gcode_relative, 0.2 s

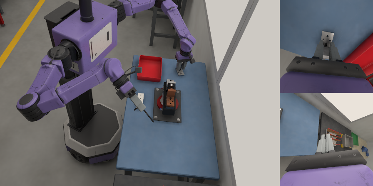R 523 -277 1166, 81 -13 -57, 43 -54 73, 4. L 510 322 902, 0 0 -100, -76 -66 0, 22. Base. Camera 761 -841 1980, -26 59 -76, 87 48 7

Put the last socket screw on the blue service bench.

T1 G91 G1 X0.0 Y0.0 Z0.0 A0.0 B0.0 C0.0 S0.4
T2 G91 G1 X3.1 Y-14.9 Z30.1 A0.0 B-0.1 C-1.0 S22.5
